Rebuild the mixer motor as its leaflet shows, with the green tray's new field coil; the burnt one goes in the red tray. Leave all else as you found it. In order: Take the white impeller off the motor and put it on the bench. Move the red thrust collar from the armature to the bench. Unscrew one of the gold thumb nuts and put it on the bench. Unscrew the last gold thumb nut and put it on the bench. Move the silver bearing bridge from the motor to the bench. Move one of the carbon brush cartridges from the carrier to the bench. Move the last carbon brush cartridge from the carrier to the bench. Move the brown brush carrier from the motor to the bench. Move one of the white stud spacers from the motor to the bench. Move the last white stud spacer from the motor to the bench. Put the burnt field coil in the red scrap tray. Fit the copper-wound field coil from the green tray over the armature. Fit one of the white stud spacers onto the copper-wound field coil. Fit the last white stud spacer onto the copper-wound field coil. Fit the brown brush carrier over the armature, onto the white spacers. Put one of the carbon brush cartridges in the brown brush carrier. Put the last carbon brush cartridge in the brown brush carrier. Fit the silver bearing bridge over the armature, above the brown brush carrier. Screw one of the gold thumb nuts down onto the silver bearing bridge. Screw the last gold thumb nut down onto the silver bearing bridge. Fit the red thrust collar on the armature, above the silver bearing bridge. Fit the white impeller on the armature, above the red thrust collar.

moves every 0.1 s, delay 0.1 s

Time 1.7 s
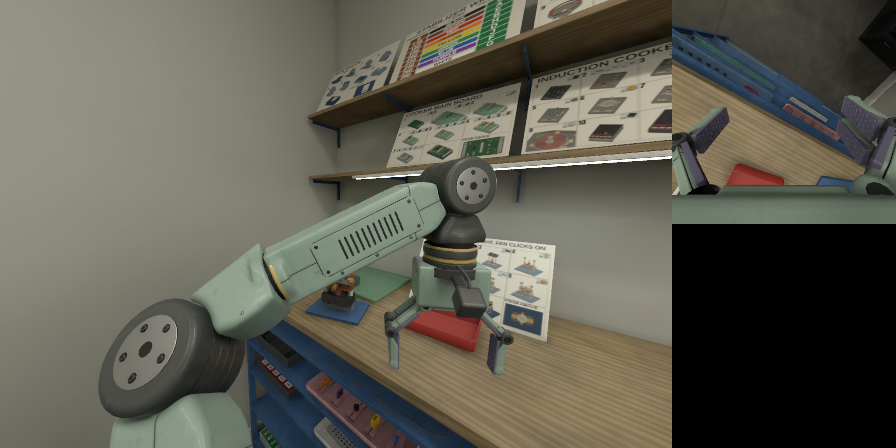C507 R540558318500600500402500518120e463541300 E510507

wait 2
R500501500e499499501
Re497497501
Re496495501
Re496493502
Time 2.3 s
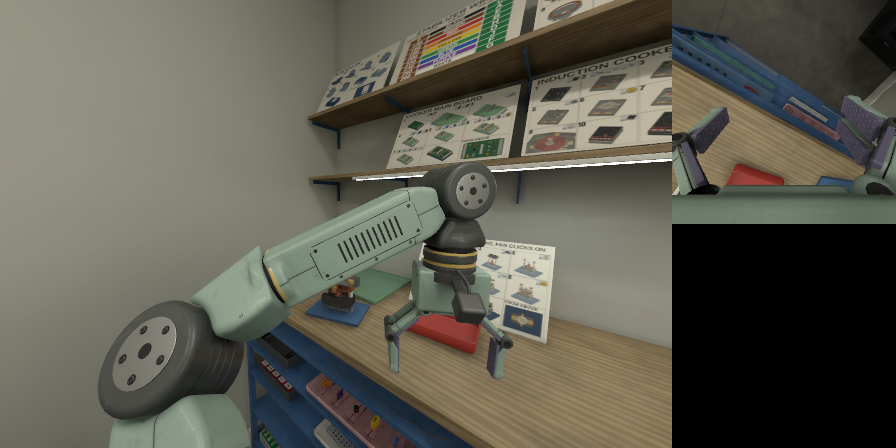C507 R540560318500600500402500518120e463542300 E510507

Re495492502
Re494491502
Re494490502
Re494489503
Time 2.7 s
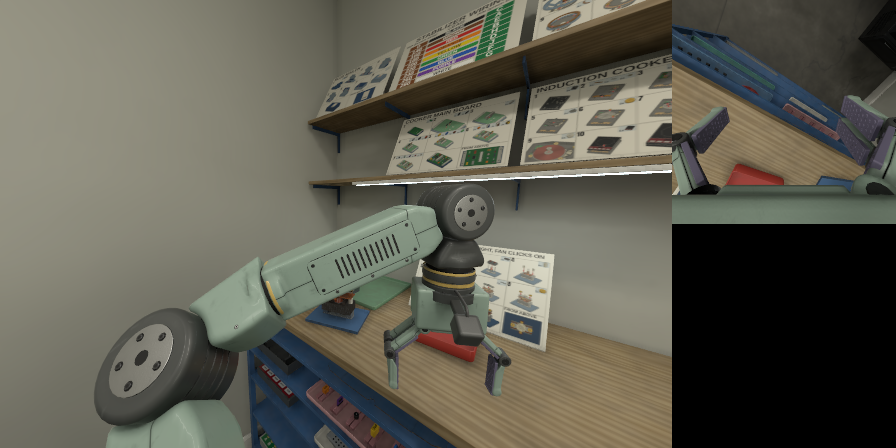C507 R540567318500600500402500518120e461545301 E510507

Re494489503
Re494489503
Re494489502
Re495489502
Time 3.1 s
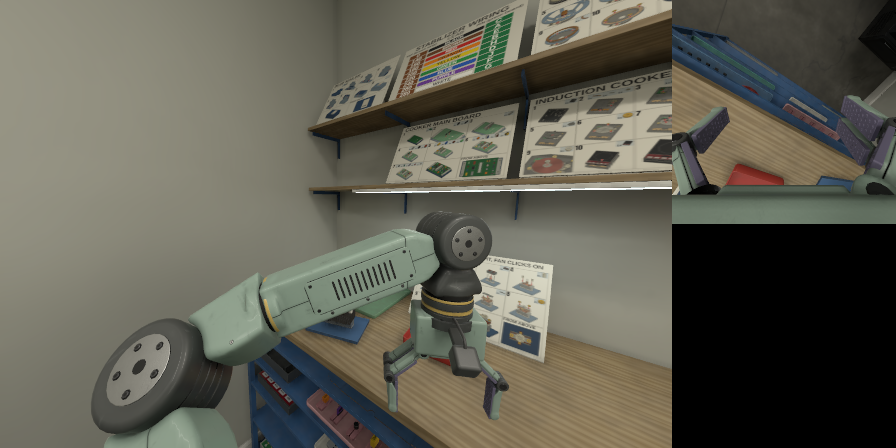C507 R540576318500600500402500518120e458549302 E510507

Re495489502
Re495489502
Re496489502
Re497491502
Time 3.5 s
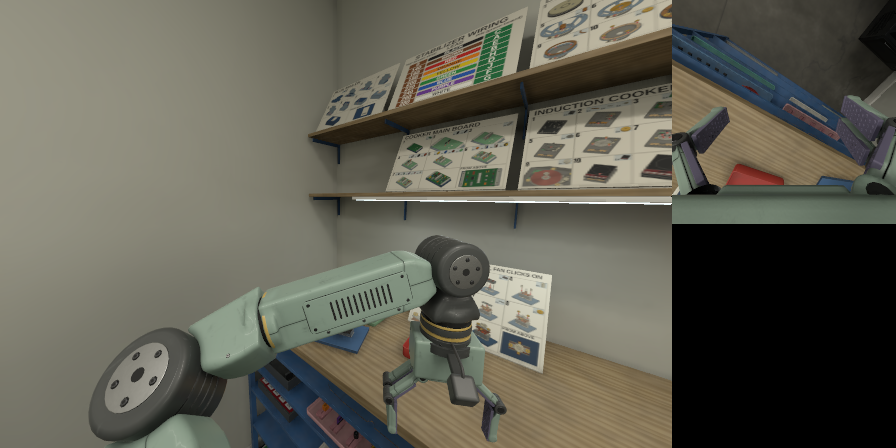C507 R540584318500600500402500518120e456553303 E510507

R500499500e497493501
Re498495501
hold
hold
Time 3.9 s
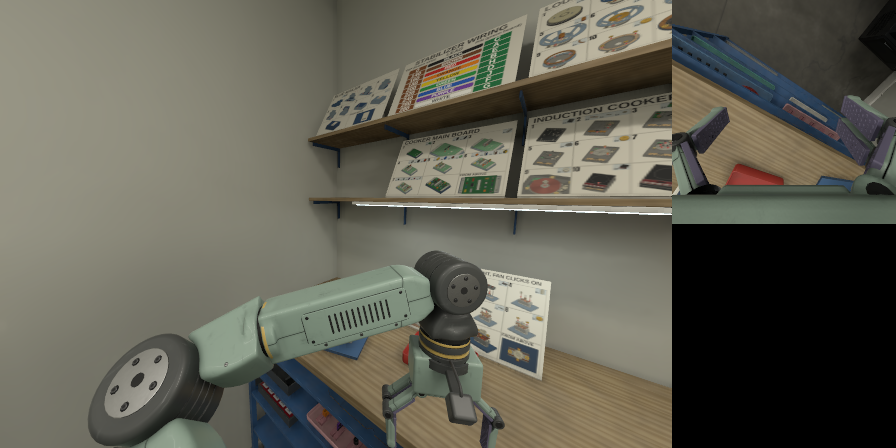C507 R540589318500600500402500518120e455554303 E510507

hold
hold
B501500500
B506502500
B515505500
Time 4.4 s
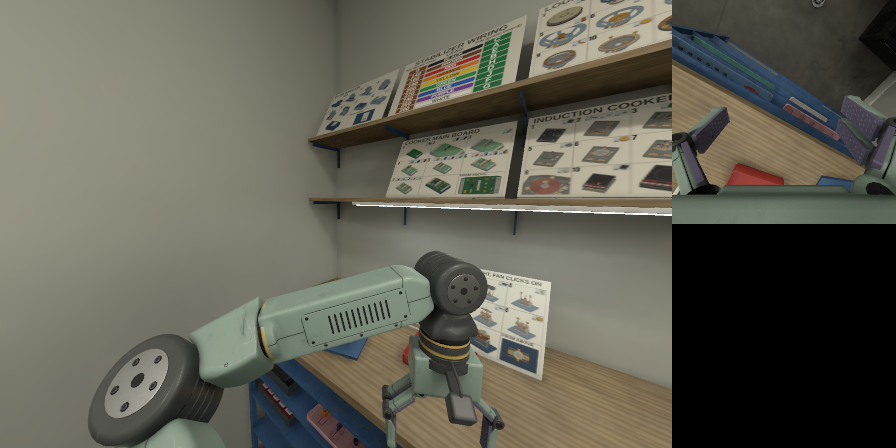C507 R540589318500600500402500518120e455554303 E510507

B525508500
B534510500
B542513500
B550515500
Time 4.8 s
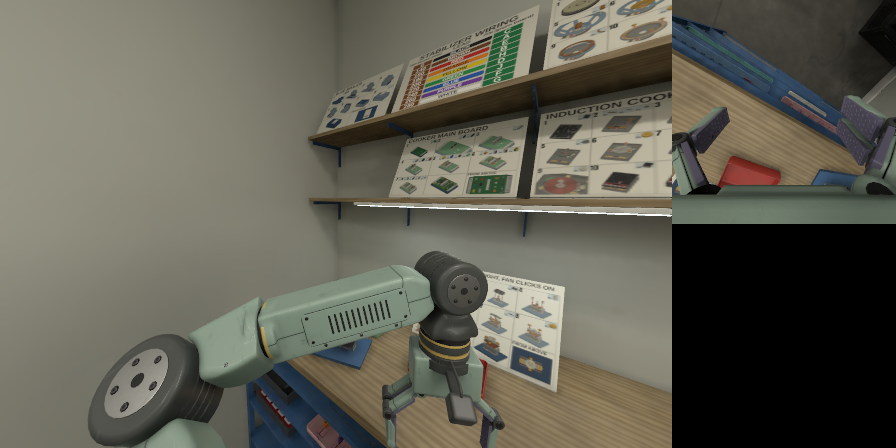C507 R540589318500600500402500518120e455554301 E510507

B556517500
B560519500
B563520499
B564520499
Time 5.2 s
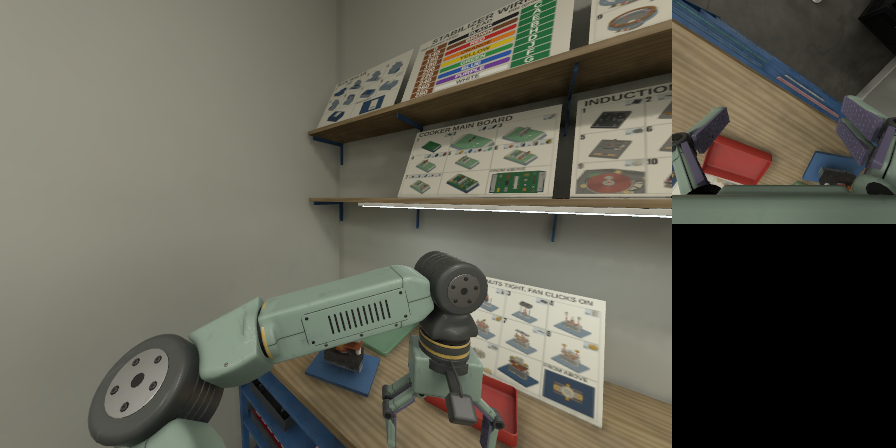C507 R540589318500600500402500518120e455554300 E510507

B565520500
B565520500
B563519500
B559518500
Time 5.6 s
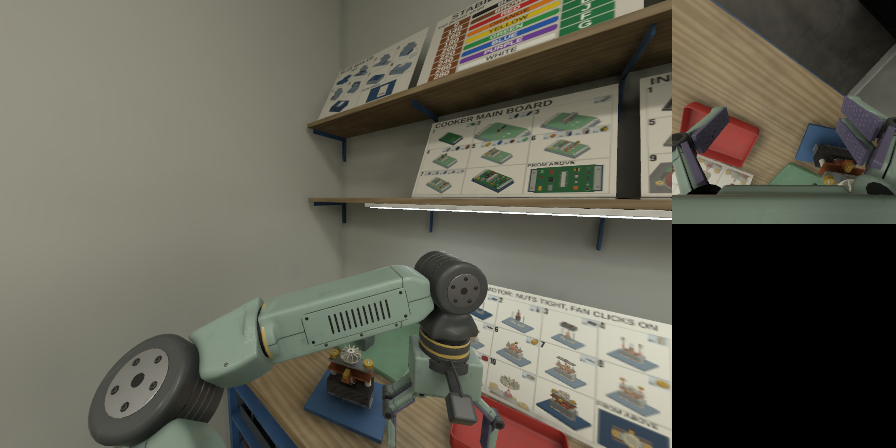C507 R540589318500600500402500518120e455554300 E510507

B553517500
B548515500
B541512500
B532509500
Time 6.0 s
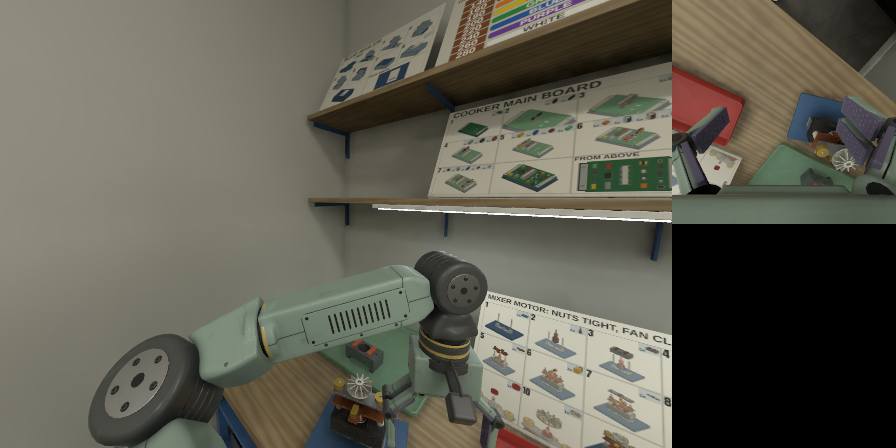C507 R540589318500600500402500518120e455554301 E510507

B523507499
B513505500
hold
hold
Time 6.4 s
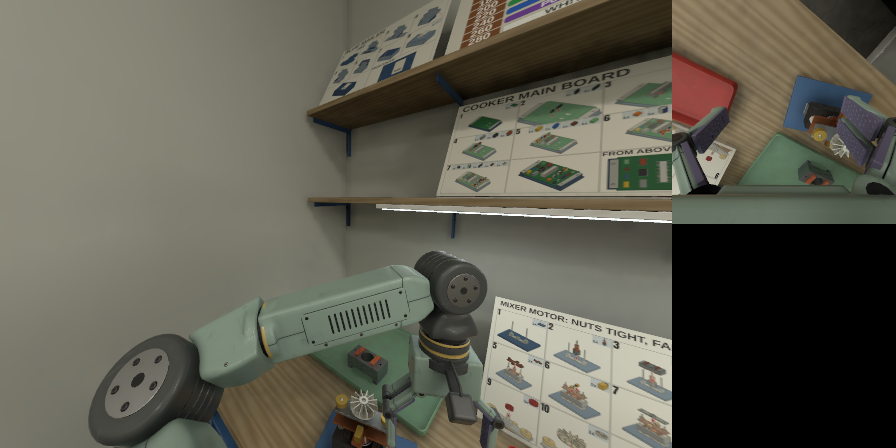C507 R540589318500600500402500518120e455554303 E510507

hold
hold
hold
hold
